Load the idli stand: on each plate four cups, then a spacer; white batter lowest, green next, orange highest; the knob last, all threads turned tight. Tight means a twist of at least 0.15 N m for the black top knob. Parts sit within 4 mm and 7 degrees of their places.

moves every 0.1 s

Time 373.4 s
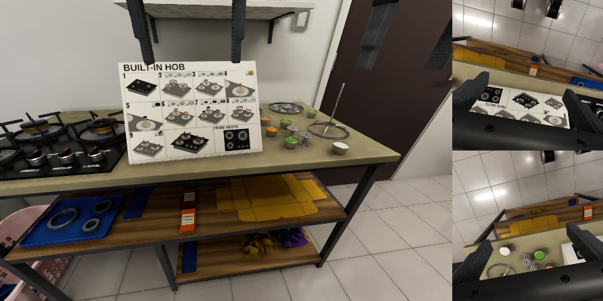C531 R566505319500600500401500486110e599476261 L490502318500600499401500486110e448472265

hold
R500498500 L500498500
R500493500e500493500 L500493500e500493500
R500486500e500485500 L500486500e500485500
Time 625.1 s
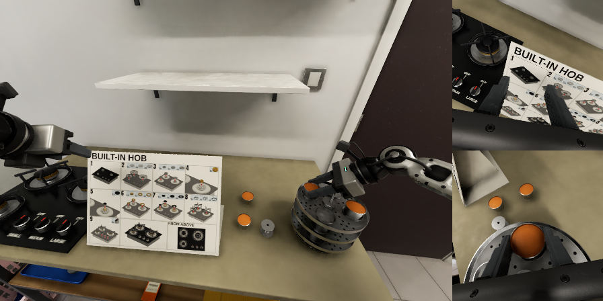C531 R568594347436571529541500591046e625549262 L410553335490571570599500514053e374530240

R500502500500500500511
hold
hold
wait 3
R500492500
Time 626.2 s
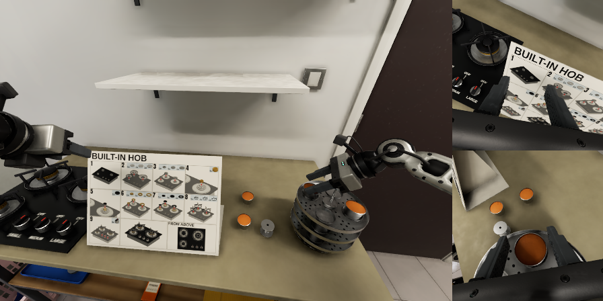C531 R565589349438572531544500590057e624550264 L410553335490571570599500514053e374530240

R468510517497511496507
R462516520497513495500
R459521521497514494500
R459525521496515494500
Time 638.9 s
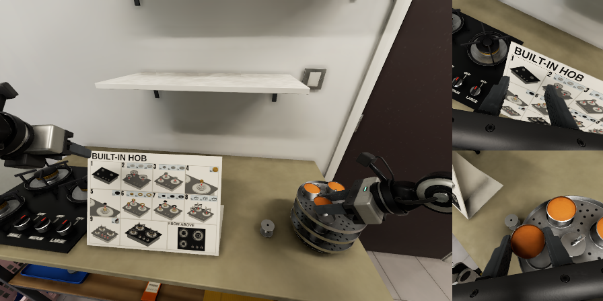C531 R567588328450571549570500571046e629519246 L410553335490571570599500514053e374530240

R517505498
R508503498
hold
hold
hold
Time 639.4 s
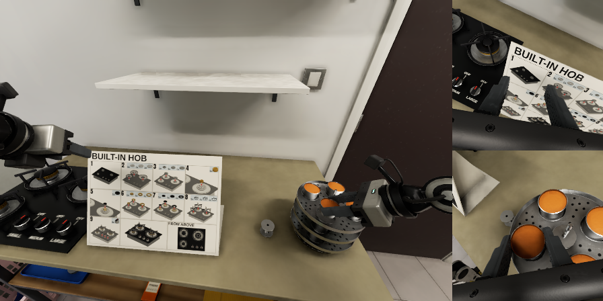C531 R570589327450571549570500571046e629518244 L410553335490571570599500514053e374530240

R500505500
R500509500
R500511500
R499509500
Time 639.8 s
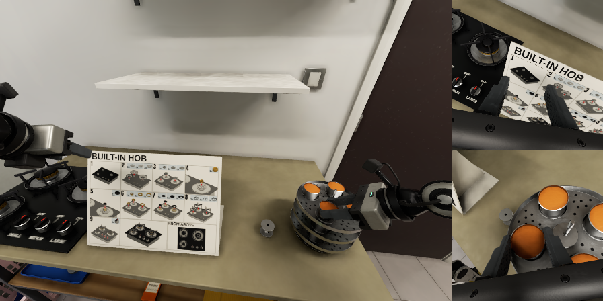C531 R570592327450571549570500572046e629519245 L410553335490571570599500514053e374530240

R500505500
R500502500500500500511
hold
hold
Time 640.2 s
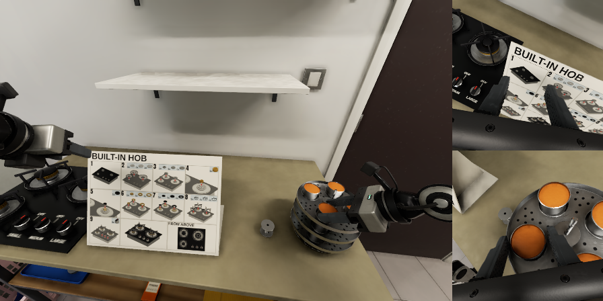C531 R570594327450571549570500571057e630520246 L410553335490571570599500514053e374530240

hold
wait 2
R500491500
R500482500
R496476501499502499500
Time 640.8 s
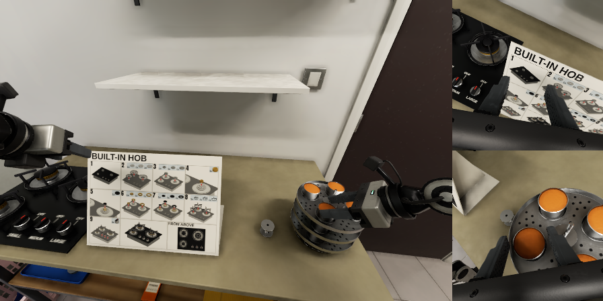C531 R570589328450571549570500571057e629518245 L410553335490571570599500514053e374530240

R488477503498505498500
R477486505496506497500e500510513
R467495508495507496503
R464501510496508497500
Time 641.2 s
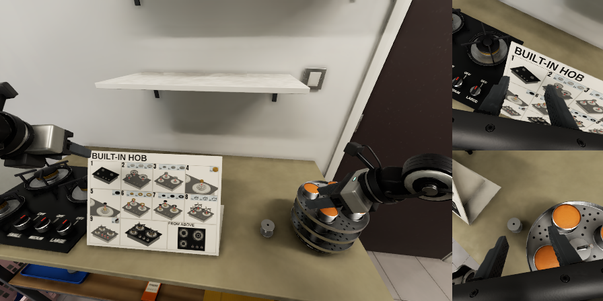C531 R559584330458576549576500565060e630523249 L410553335490571570599500514053e374530240

R465506511497509497500e492581534
R464510511497509497500e481575540
R461519511496509497500e470565544
R462530510495509496500
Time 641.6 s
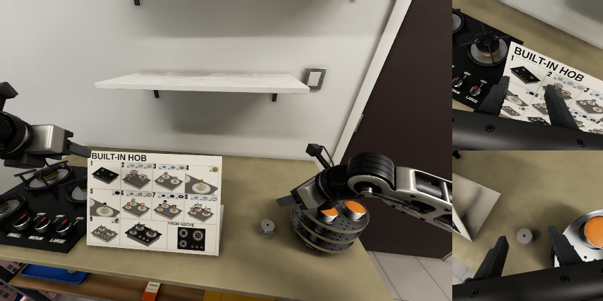C531 R543590335468581550584500554060e622554266 L410553335490571570599500514053e374530240

R470541507494510496500e466543530
R479547504494510497500e473531518
R489546501495508498500
R496541500497506498500
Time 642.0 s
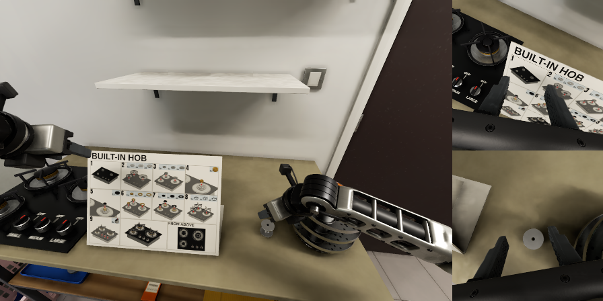C531 R535609336478586547590500543060e610570275 L410553335490571570599500514053e374530240

R500531499498504498500
R501521499498503499500
R501511500
hold
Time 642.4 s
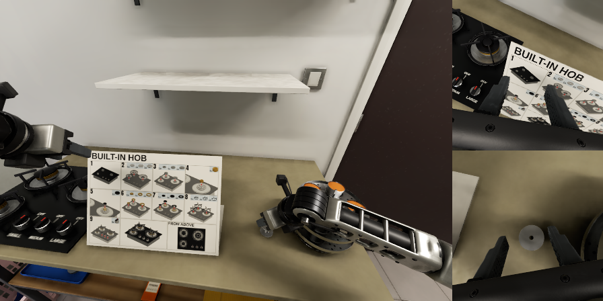C531 R536617336481587546592500539060e608574274 L410553335490571570599500514053e374530240

R500500500
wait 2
R501505501
R501510502
R501515502
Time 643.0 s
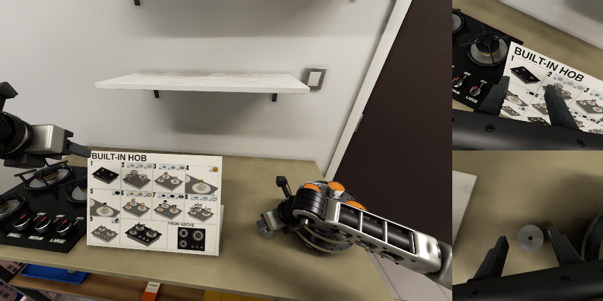C531 R536619337481587546592500539060e608574273 L410553335490571570599500514053e374530240

R501516502
R500514501
R500511500
hold
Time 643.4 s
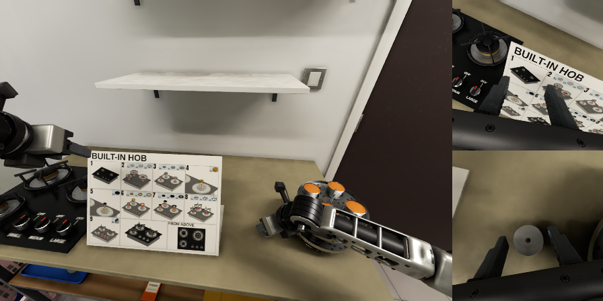C531 R536625337481587546592500539060e607576272 L410553335490571570599500514053e374530240

R500502500
hold
hold
R500499500500500500460
R500499500500500500460
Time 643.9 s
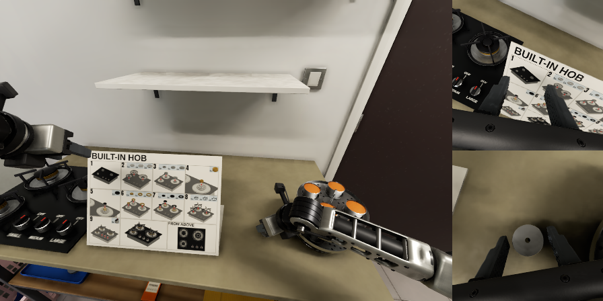C531 R536625337481587546592500540043e607576272 L410553335490571570599500514053e374530240

R500500500500500500460
R500500500500500500490
R500495500500500500490
R500487500500500500490
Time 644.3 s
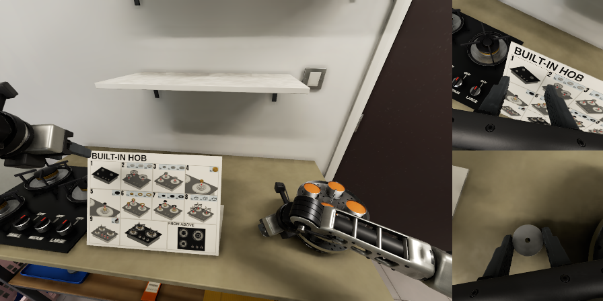C531 R536624337481587545592500540043e607576272 L410553335490571570599500514053e374530240

R500475501500499500500
R499465501500497500500
R500456500500494500500
R502450500500491500500
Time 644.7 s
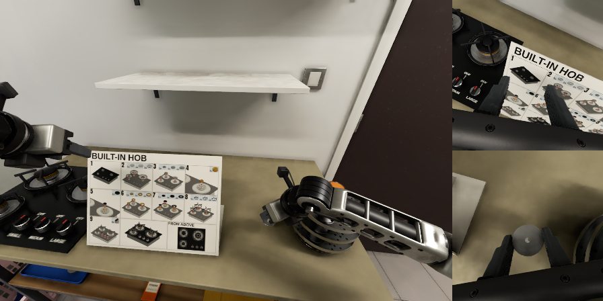C531 R536608337478587544589500545043e609571275 L410553335490571570599500514053e374530240

R508448500500488500500
R517451499500485500500
R526457499500483500500
R532464499500482501500
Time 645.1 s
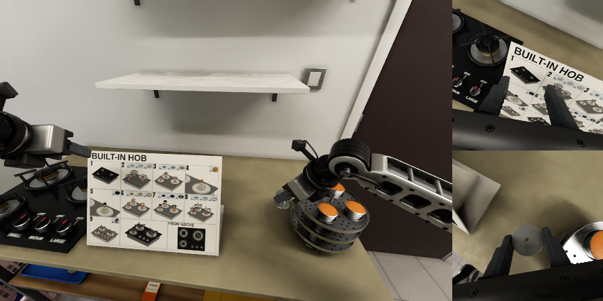C531 R544588337468587538577500564043e616559274 L410553335490571570599500514053e374530240

R536470500500482501500
R538473501500481500500
R538475501500481500500
R539477501500481500500
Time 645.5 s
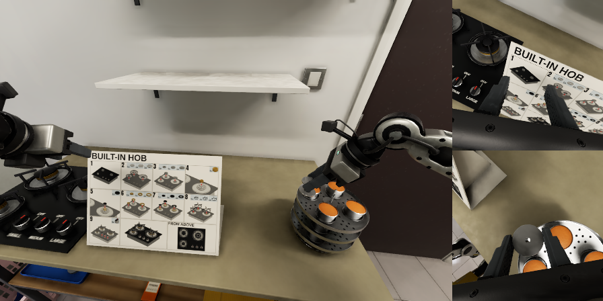C531 R561576337459587528557500582043e624547266 L410553335490571570599500514053e374530240

R538482500500481500500
R536489500500481500500
R534496499500481499500
R533502499500481499500
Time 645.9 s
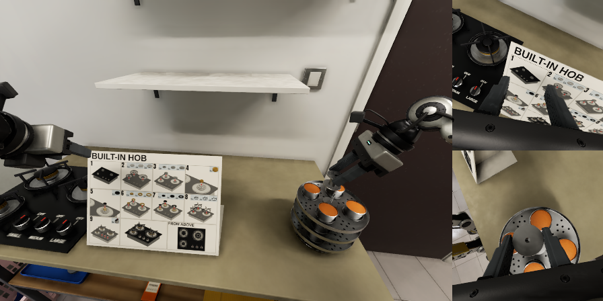C531 R576572337453587516532500595043e626543263 L410553335490571570599500514053e374530240

R530505499500482500500
R525507499500484500500
R520506499500487499500
R514504499500490499500
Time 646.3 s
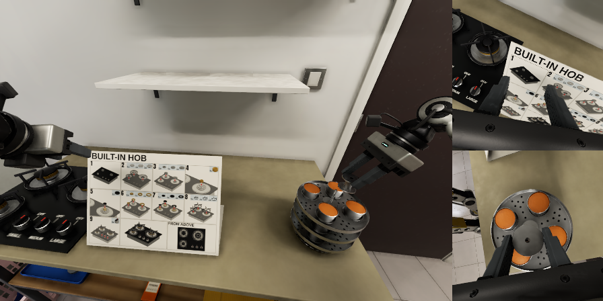C531 R586575337450587505511500599043e625544264 L410553335490571570599500514053e374530240

R508502499500494500500
hold
R500501500
hold
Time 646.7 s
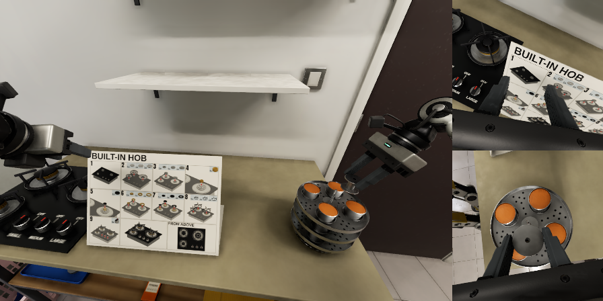C531 R587575337450587503507500600043e625545265 L410553335490571570599500514053e374530240

hold
hold
R493500501
R486500502
R483500502
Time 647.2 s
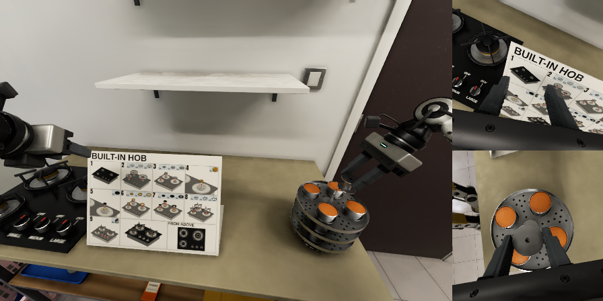C531 R585576337450587503507500600043e624546266 L410553335490571570599500514053e374530240

R483500502
R488502501
R494504501
R499506500
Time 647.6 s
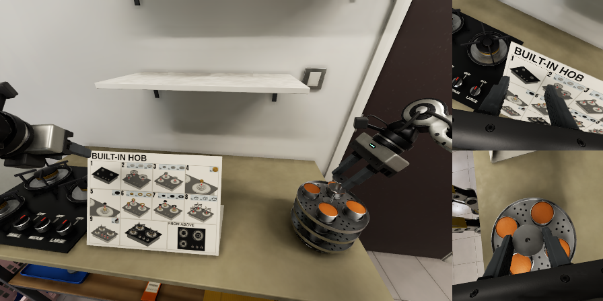C531 R580576337450587503507500600043e623547268 L410553335490571570599500514053e374530240

R500506500
R501504500
hold
hold
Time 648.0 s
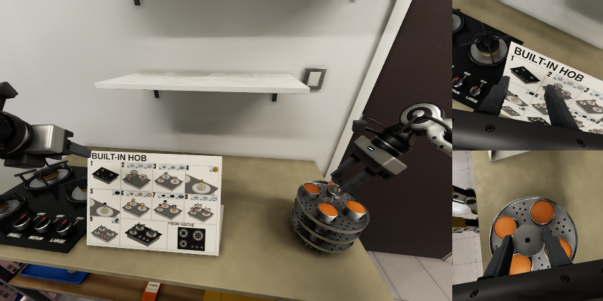C531 R580578337450587503507500600043e624548267 L410553335490571570599500514053e374530240

hold
R500503500
R500507499
R500509499
R500509500
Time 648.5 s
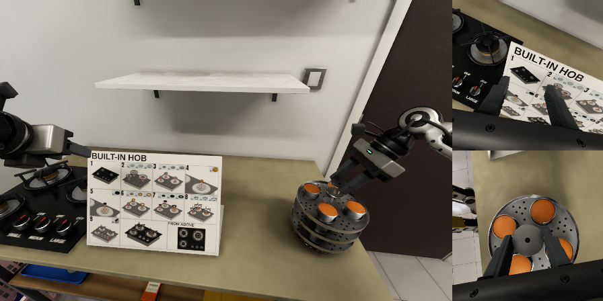C531 R580581337450587504507500600043e624548267 L410553335490571570599500514053e374530240

R500506500
hold
hold
hold
R500501500
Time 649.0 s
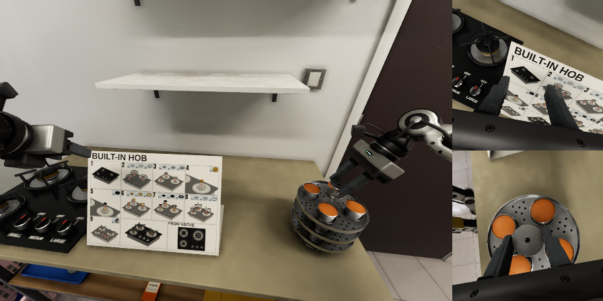C531 R580581337450586504507500600043e624548267 L410553335490571570599500514053e374530240

R499498500
hold
hold
R500502500
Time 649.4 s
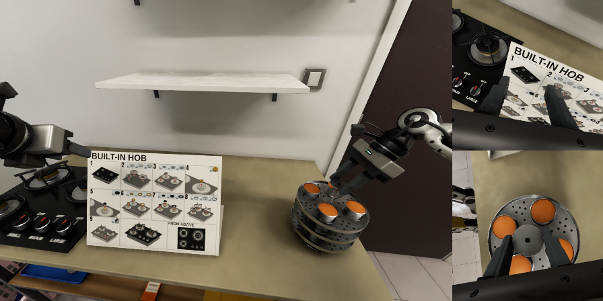C531 R579581337450587503507500600043e624548267 L410553335490571570599500514053e374530240

R500505501
R500505500
R500502500
hold
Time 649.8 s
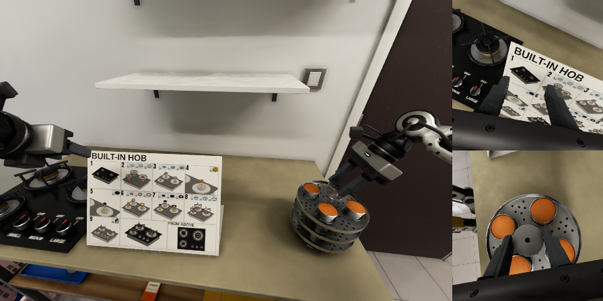C531 R579582337450587504507500600043e624548267 L410553335490571570599500514053e374530240

hold
R500505500
R500511500
R500514500
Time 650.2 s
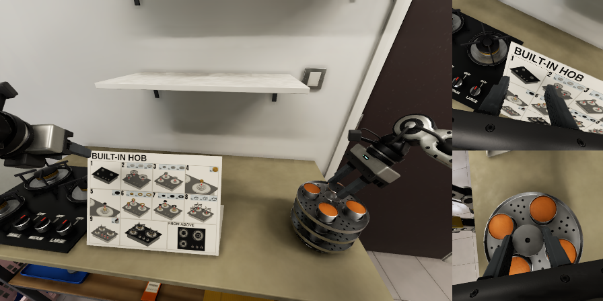C531 R579585337450587504507500600043e624549266 L410553335490571570599500514053e374530240

R500514500
R500511500
R500508500
R500504500
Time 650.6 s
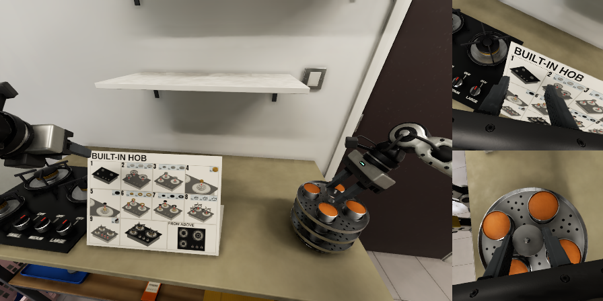C531 R579590337450587503507500600043e624550266 L410553335490571570599500514053e374530240

R500502500500500500510
hold
hold
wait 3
R500491500
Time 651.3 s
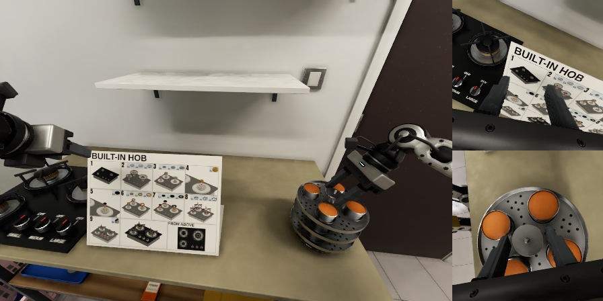C531 R579590337450587503507500600053e624550266 L410553335490571570599500514053e374530240

R501484500500501500500
R503483500500503500500
R506486500500506501500
R510486501501510502500
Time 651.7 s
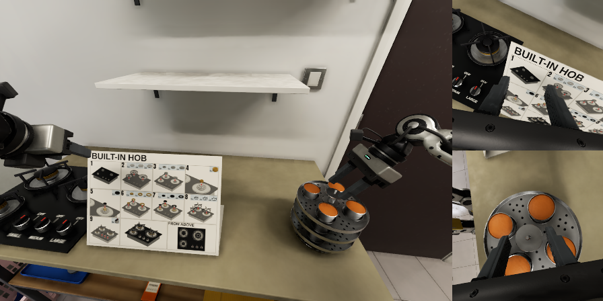C531 R581583337450586506512500599053e625547265 L410553335490571570599500514053e374530240

R514487502501514503500
R517486502501516503500
R519485502501517503497
R521484502501518503500
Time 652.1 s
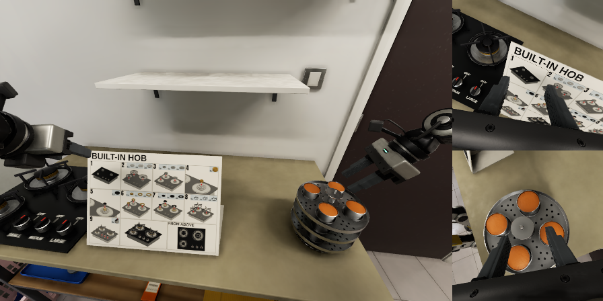C531 R588577338449584519534499594050e628539257 L410553335490571570599500514053e374530240

R523485503501519503500
R525487503501518503500
R525489502501518503500
R524491501502518502500
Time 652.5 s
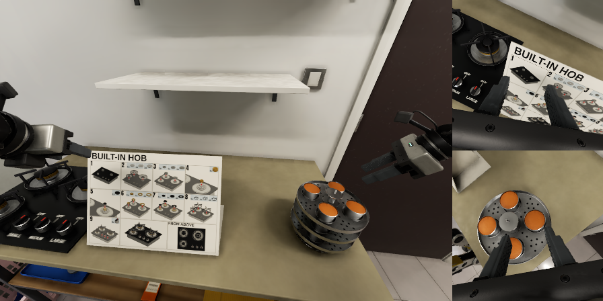C531 R598572339453581533558500582050e630525249 L410553335490571570599500514053e374530240

R522495499502518502500
R520500497503518503500
R519505494503518503500
R518509492504518502500
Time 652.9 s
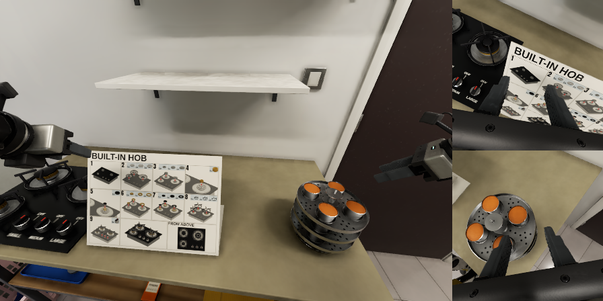C531 R607571338460578548578500563050e629514241 L410553335490571570599500514053e374530240

R517512491504518502500
R520514491505517503500
R524516492507517504500
R532518494509516504500
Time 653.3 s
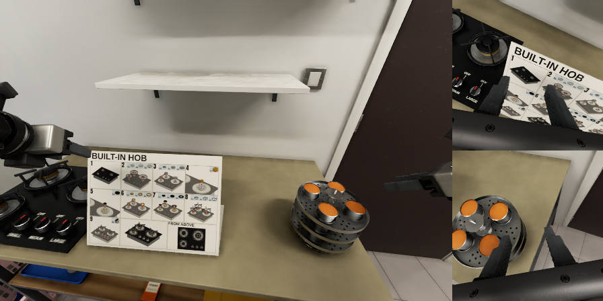C531 R615577334472572563591500541050e627509233 L410553335490571570599500514053e374530240

R540519497510514504500
R547517504512512503500
R549514509513511503500
R546510512512509503500
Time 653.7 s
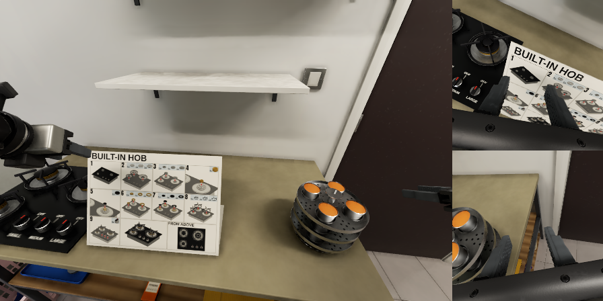C531 R634584336481558579597500523050e630521228 L410553335490571570599500514053e374530240

R539507512511507502500
R529504510508505501500
R519502507505503500500
R510501503503502500500
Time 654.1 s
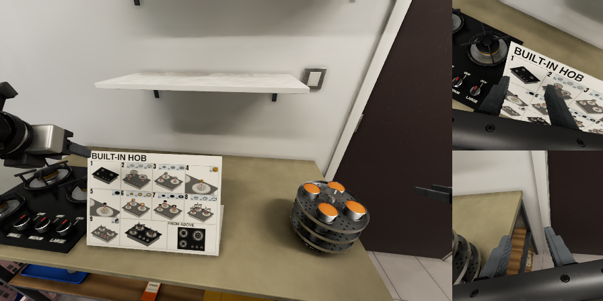C531 R647586340487548587599500515050e631531230 L410553335490571570599500514053e374530240

hold
hold
hold
hold
B500500504
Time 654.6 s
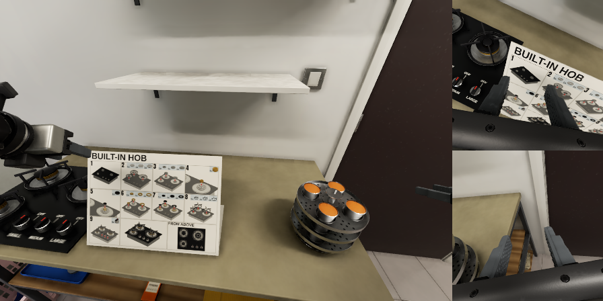C531 R648586340487547588599500514050e631532230 L410553335490571570599500514053e374530240

B500500511
B500500520
R499500501 L499500500 B500500528
B500500536
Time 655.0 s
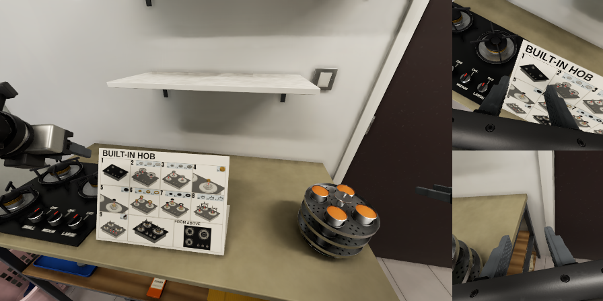C531 R648586340487547588599500515050e631532230 L410553335490571570599500514053e374530240

L499500499 B500500543
B500500550
R499500501 B500500556
B500500562
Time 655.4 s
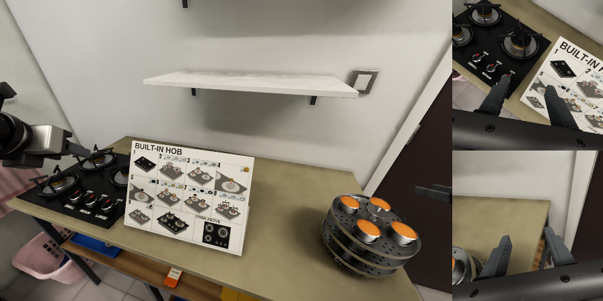C531 R648586340487547587599500514050e631532231 L410553335490571570599500514053e374530240

R499500501500499500500 B500500567
L499500500 B500500572
B500500576
B500500579
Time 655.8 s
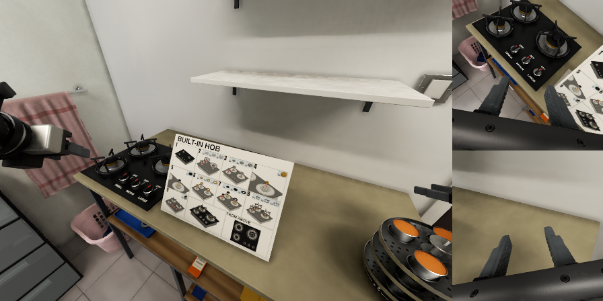C531 R648586341486547587599500515050e631532231 L410553335490571570599500514053e374530240

B500500582
L500500499 B500500584
B500500584
B500500584
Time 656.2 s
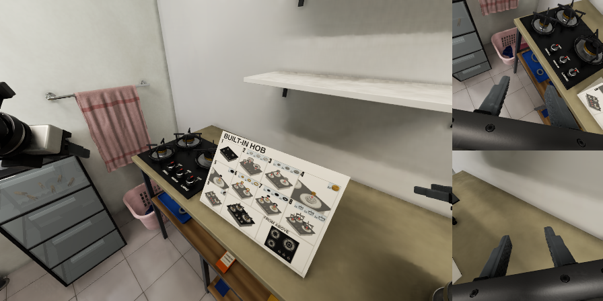C531 R648586341486547587599500515050e631532231 L410553334490571570599500514053e374530239

B500500584
B500500582
B500500580
B500500577
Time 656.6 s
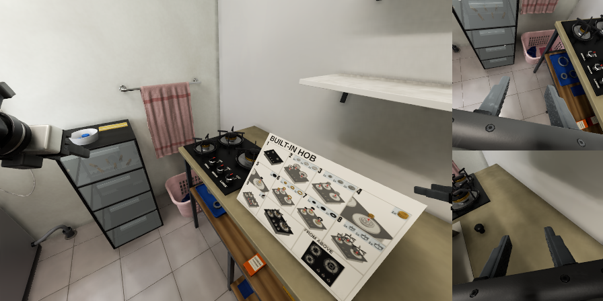C531 R648586341487547587599500515050e631532231 L410553334490571570599500514053e374530239

B500500573
B500500568
B500500562
B500500557
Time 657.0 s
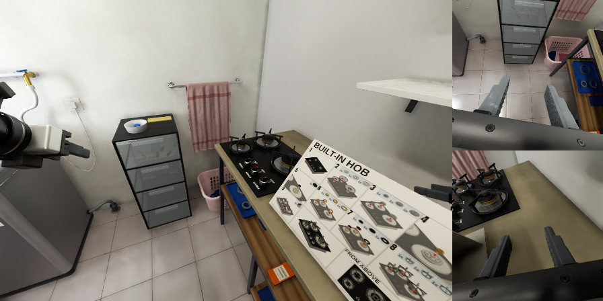C531 R648586341487547587599500515050e631532231 L410553334490571570599500514053e374530239

L501500501 B500500551
R501500499 B500500544
B500500536
B500500528
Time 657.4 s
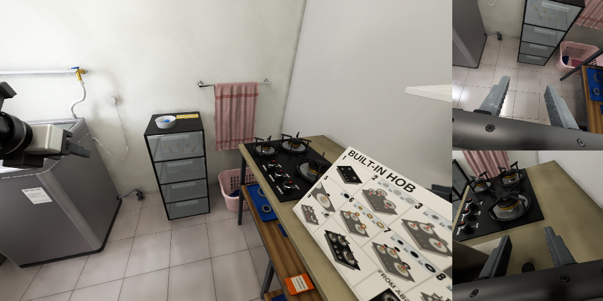C531 R648586340487547587599500515050e631532231 L410553335490571570599500514053e374530240

B500500521
R500500499 B500500513
R501500499500501500500 L501500501 B498500505
B489500501
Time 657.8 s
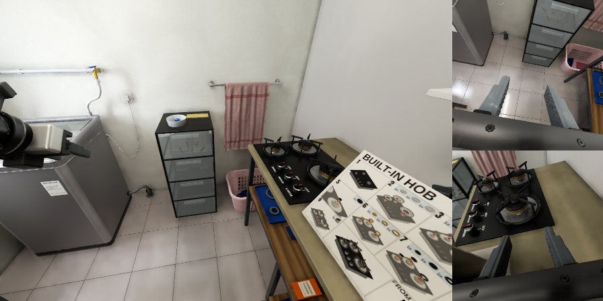C531 R648586340487547587599500515050e631532230 L410553335490571570599500514053e374530240

B474500501
B459500503
B452500504
R500499498 B453500504
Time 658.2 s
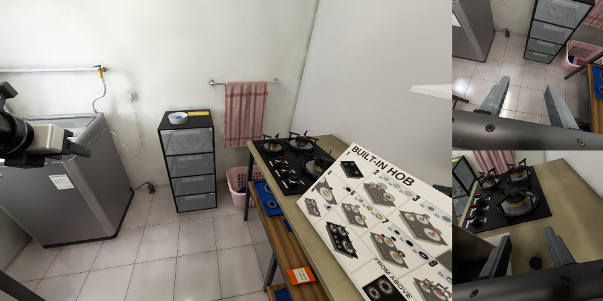C531 R648586340487547588599500514050e631532231 L410553335490571570599500514053e374530240

B464500503
B480500501
hold
hold
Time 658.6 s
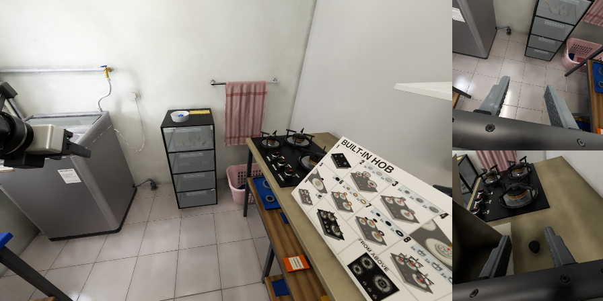C531 R648586340487547588599500514050e631532231 L410553335490571570599500514053e374530240

hold
hold
hold
hold
